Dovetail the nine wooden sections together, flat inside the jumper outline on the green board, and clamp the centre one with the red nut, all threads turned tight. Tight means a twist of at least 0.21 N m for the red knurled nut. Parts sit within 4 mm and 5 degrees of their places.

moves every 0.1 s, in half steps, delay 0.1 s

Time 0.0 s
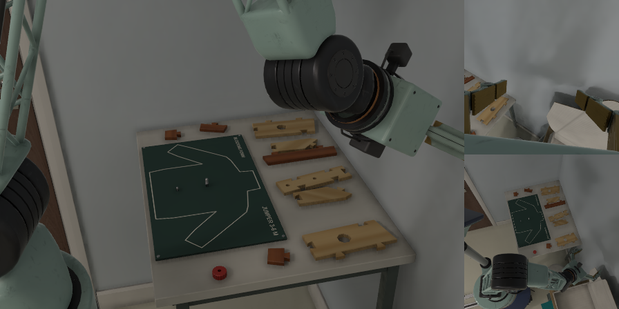C532 R581613431570556544555495417176e465461396

hold
B495500500
B483500500
B468500500
B457500500
B454500500
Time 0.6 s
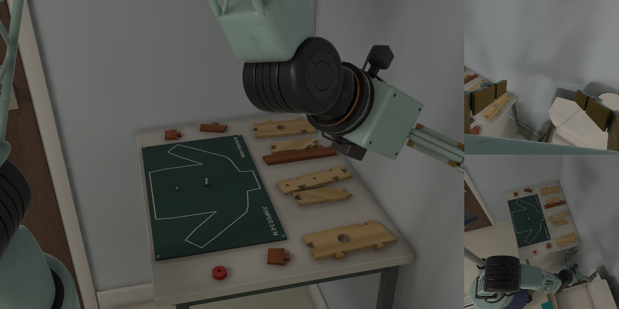C532 R569613429570556544555495417176e454461394

B458500500
B470500500
B485500500
hold
hold
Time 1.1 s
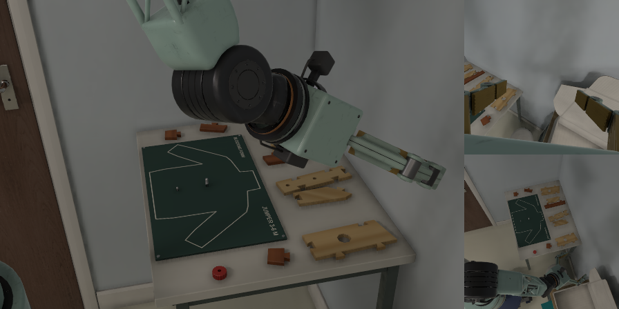C532 R555613426571556543555495417176e440461391

hold
hold
hold
hold
hold
R500498500e491504499
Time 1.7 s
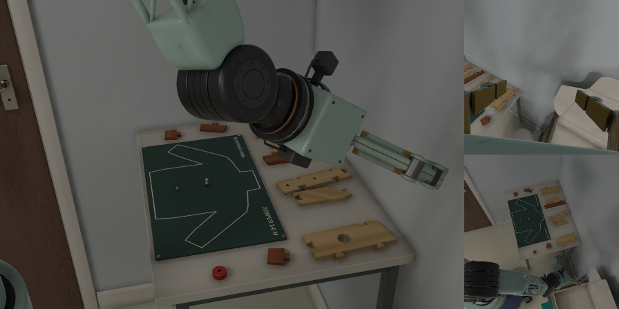C532 R556613426570556544555495417176e441461391

Re483508501
Re477512501
Re472514501
Re468518501
Re464522502
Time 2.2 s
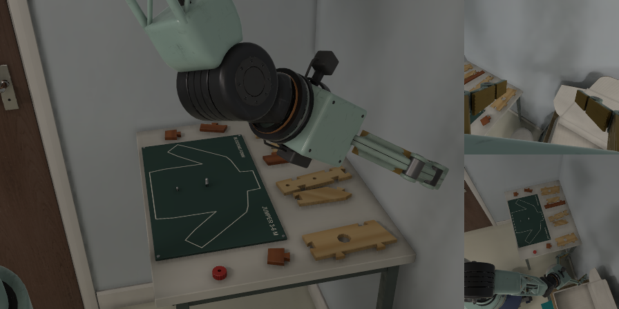C532 R556613426570556544555495417176e436464391

Re460526502
Re457528501
R500498500e458530503
Re458530503
Re460532502
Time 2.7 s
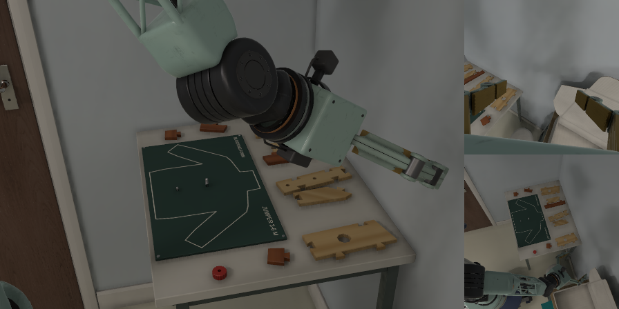C532 R556613426570556544555495417176e423473392

Re461532501
Re464532502
Re466534501
R500500500e466534501
Re466536501
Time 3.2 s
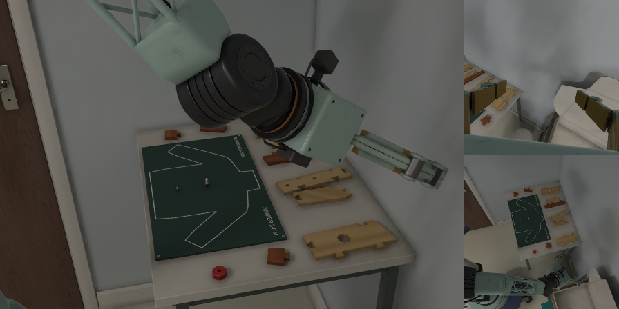C532 R556613426570556544555495417176e415480392

Re470532502
Re478524500
Re485518500
R500502500e489514500
Re494510500
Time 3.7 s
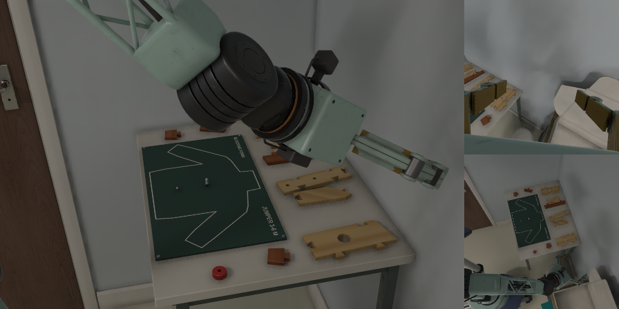C532 R556613426570556544555495417176e407488393

hold
hold
R504502514500498500460
R506504530498494501460
R511506556498490501460
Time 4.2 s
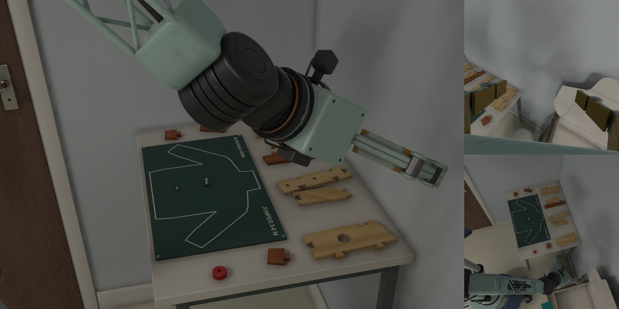C532 R556613428570556544556495417176e407488393

R510508580498486501460
R511516608496482502460
R509520629495480504460
R502526638497478503460
R494530639497476503460
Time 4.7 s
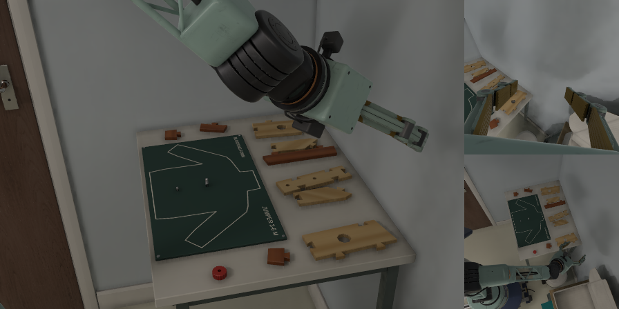C532 R559617455561560551567493427124e416490397

R486536636497476503460
R481542634498476505470
R473550631498476505500
R468554629496476506500
R458560622496478506500
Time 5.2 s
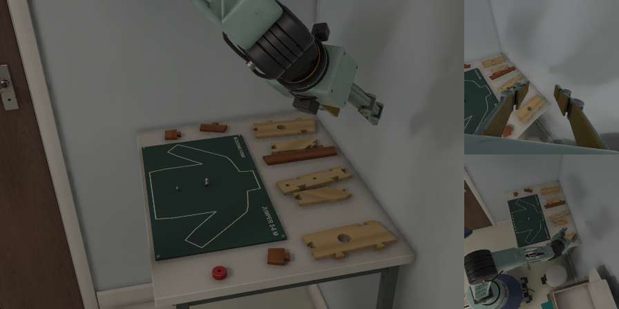C532 R554628491548566558581493442073e430494409

R454564617495480509500
R451570614495480509500
R447574610494480507500
R442578603494480507500
R436582599493480509500
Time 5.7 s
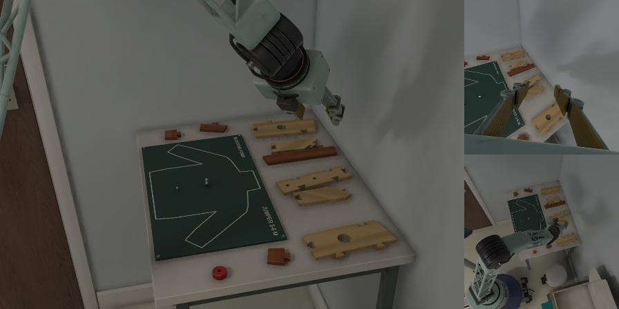C532 R539649525532573560591495458073e443502430

R433586593493482509500
R433586587492482508500
R436580575492484508500
R444572563494486507500
R453560548496488506500
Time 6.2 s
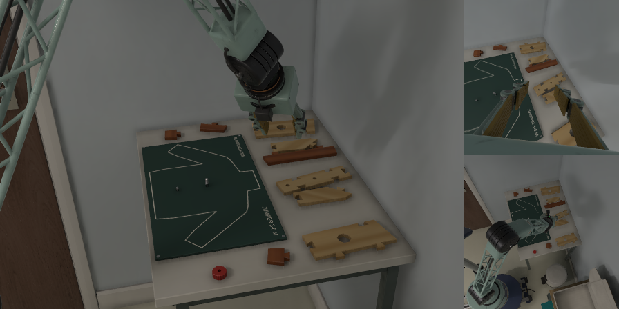C532 R522671547518580557596498472073e451511450

R463546535496492506500
R474530522497494503500
R484520513499496503500
R492510506
R497504503
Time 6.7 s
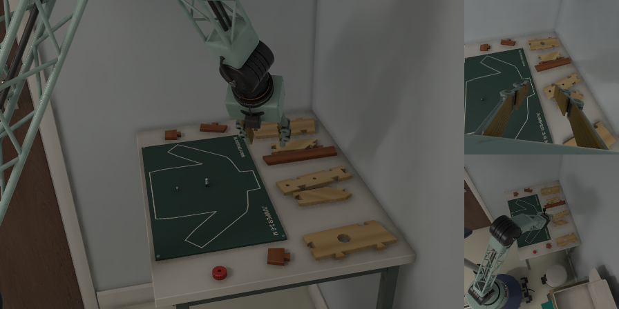C532 R516678553514582555597500476073e452515456

hold
hold
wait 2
R509500505500502500495
R519502509500508500500
R536506517499516498500
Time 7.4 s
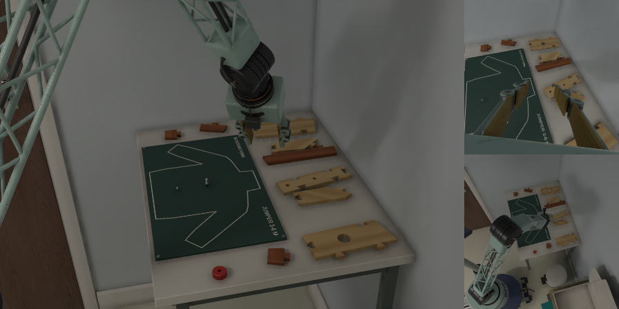C532 R516679554514582556597500476073e453515457

R552510526499524498500
R571520535499534498500
R584530538499544498500
R579532538499544498500
R569530534498542496500
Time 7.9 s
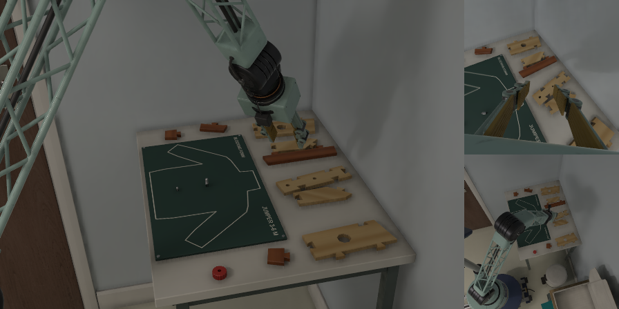C532 R531684561527582550588501452068e457522466

R568530532498542496500
R573540534498548496500
R579550538500554496500
R569556536502554495500
R554554529502548495500
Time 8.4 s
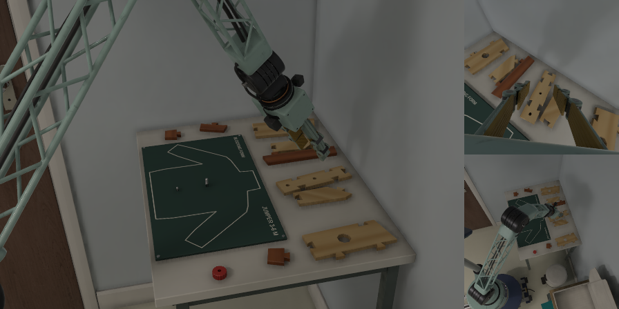C532 R549697569544583534561501420068e463537482

R536544519501536493500
R523540512500522494500
R510526504500510494500
R504518500
R500508500
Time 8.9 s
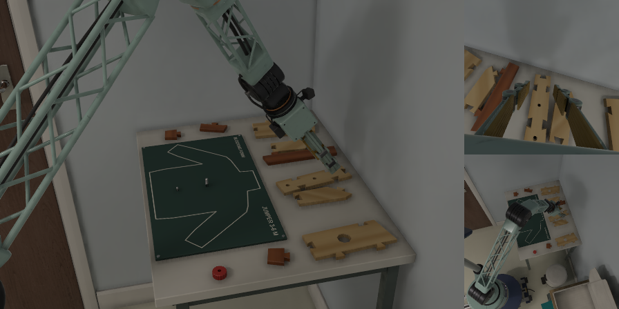C532 R558710573553582521536500407068e466550495

hold
hold
hold
R500506500
R499512498501500502500
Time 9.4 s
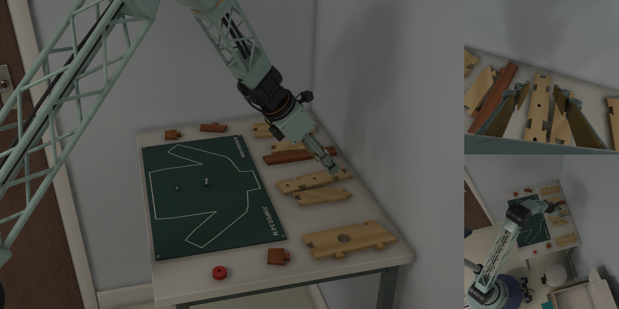C532 R558711573554581521536500407068e466551496

R501522497
R501526497500502500500
R500530500
R500526500500500500500
R500518500
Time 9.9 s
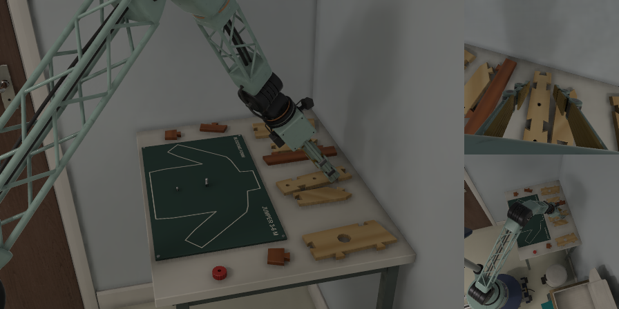C532 R558717573554582520535500406068e468555498

R500510500500500500476
hold
hold
hold
hold
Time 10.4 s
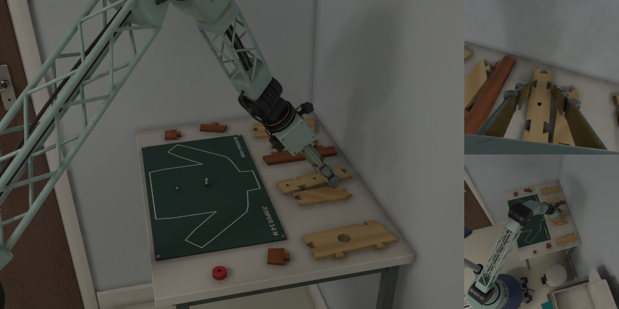C532 R558719573554582520535500406058e468556499

hold
hold
R499490498
R497478499
R493460499
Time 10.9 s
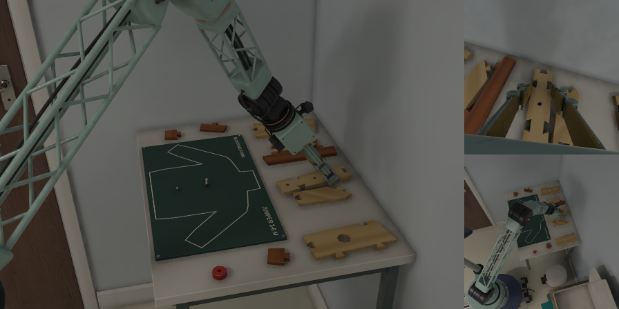C532 R558718573554582521535500407056e468556498

R484448498
R455446495501504502500
R426454494500506500500
R402470494497506499500
R390482492496508502500
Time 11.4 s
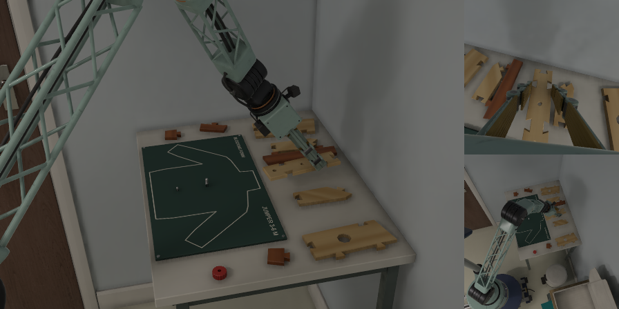C532 R546705572555581521534502406056e460545494

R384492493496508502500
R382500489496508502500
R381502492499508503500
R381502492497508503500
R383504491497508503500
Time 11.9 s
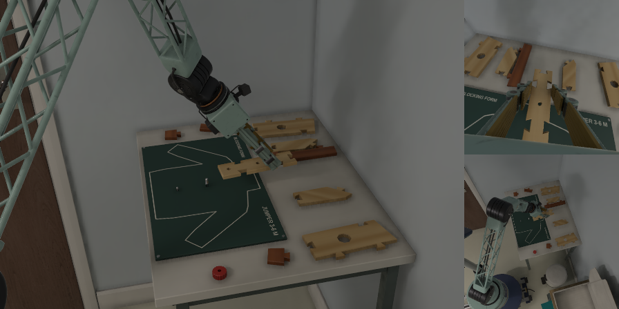C532 R511703569556581517527501404056e437535498

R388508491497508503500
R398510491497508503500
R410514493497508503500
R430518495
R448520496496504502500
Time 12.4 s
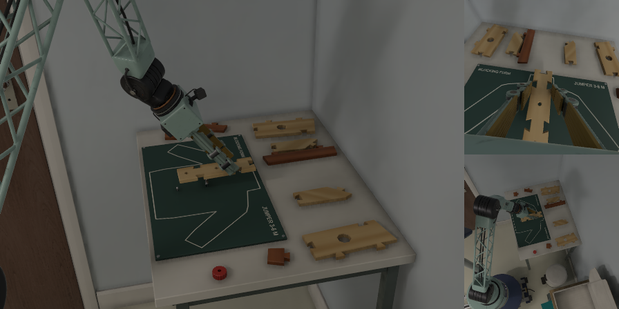C532 R486705567557581513521501402044e421533502

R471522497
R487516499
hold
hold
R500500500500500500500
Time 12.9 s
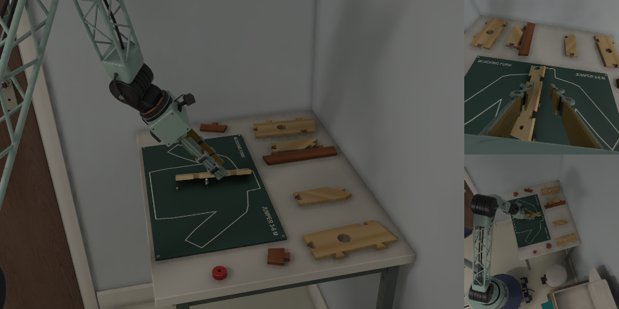C532 R482708567557582511520500402044e419535504

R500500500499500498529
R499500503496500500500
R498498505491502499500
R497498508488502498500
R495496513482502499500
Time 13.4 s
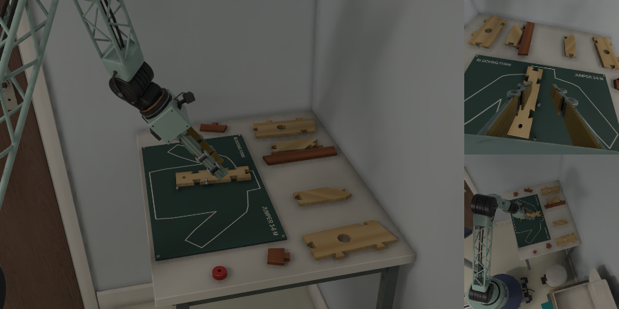C532 R482708568557582507519494402069e418536506

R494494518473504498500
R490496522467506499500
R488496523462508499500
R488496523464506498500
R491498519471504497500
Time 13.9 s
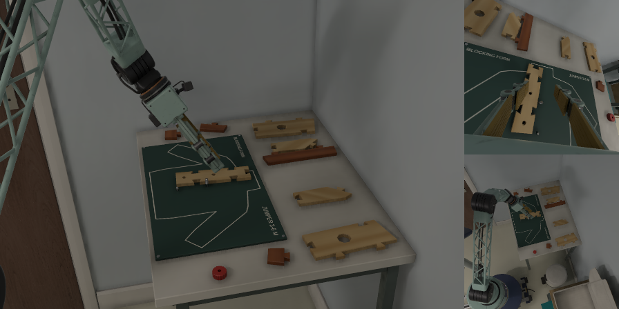C532 R479706574557580480515466407073e414548517

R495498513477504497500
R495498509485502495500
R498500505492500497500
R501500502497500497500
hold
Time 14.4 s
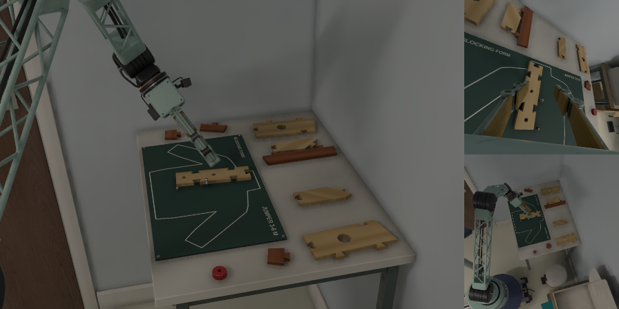C532 R477706576558576469513455412073e413555523

hold
hold
R500500500
hold
R500500500506500500500
R502502499513500501500
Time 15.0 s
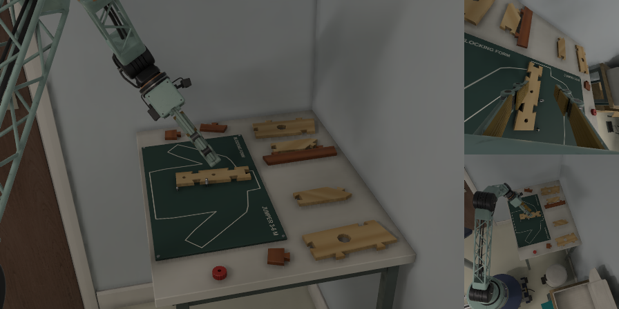C532 R478706576558575469512455412073e413555523

R502502499527500502500
R500506500538500503500
R498508496544500505500
R499508498544500505500
R497506499535500507500
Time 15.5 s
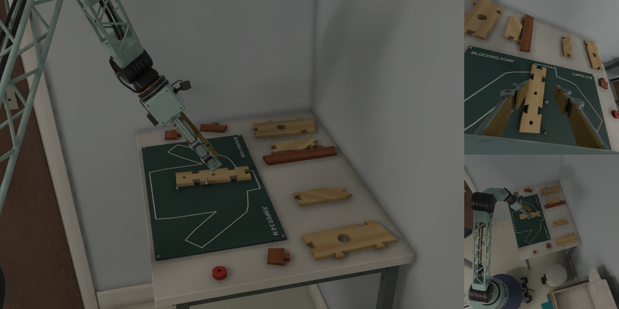C532 R478708576557582492512482402073e414542513

R497504499524500505500
R499504498515500505500
R499502498508500503500
hold
R498500501501500502500
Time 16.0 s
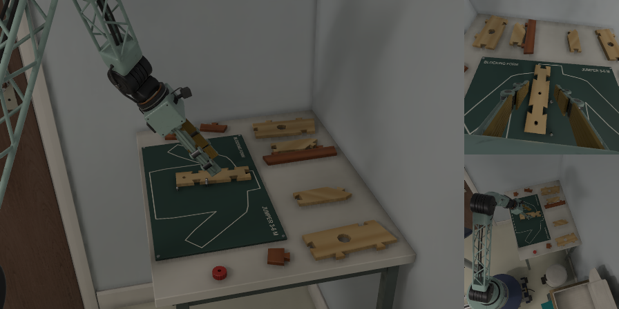C532 R478709575555583506512500401073e416538508

hold
hold
R500506500
R503512501
R501522502
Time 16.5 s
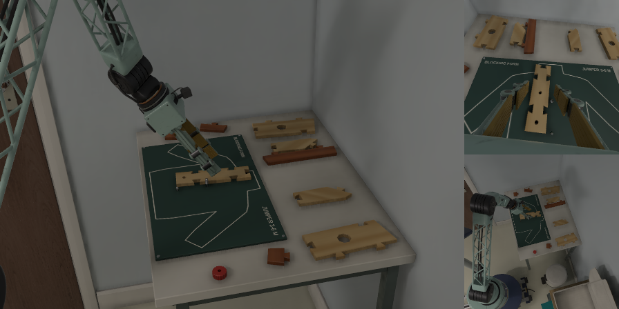C532 R478709575554584507512500401073e416539509

R501528502
R500528500
R500526500
R500518500
R500510500
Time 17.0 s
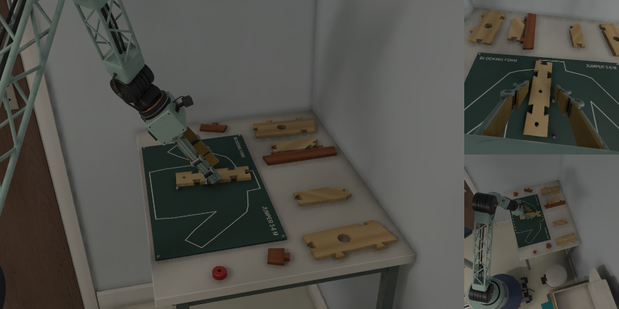C532 R478716576555584506512500401073e417543513

R497506499500498500471
R498506501
hold
hold
hold
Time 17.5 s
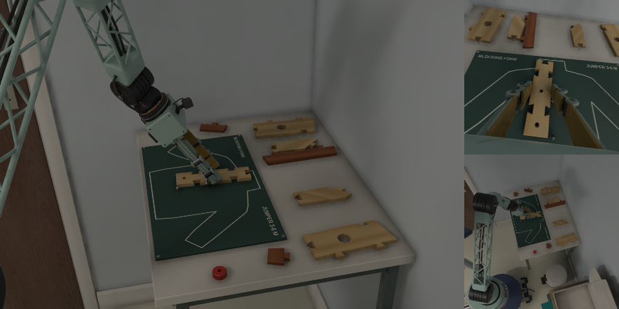C532 R478716575555583506513499401057e417544513

hold
hold
hold
R500496500
R500486500
R499466498
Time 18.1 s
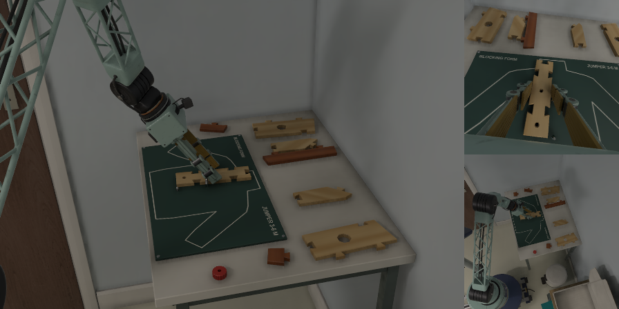C532 R478716575555583507513500401056e417543513

R498450496
R495446487500498500500
R491454478500496500500
R484474468500494500500
R481496460500492500500
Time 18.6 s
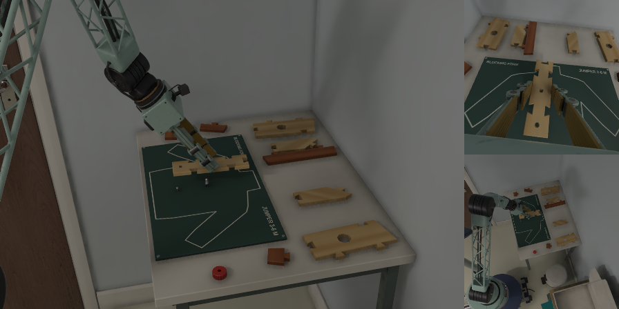C532 R476704572554583509516501401056e415534505

R485516465498494501500
R491526478498496501500
R496526491
R498518496
hold
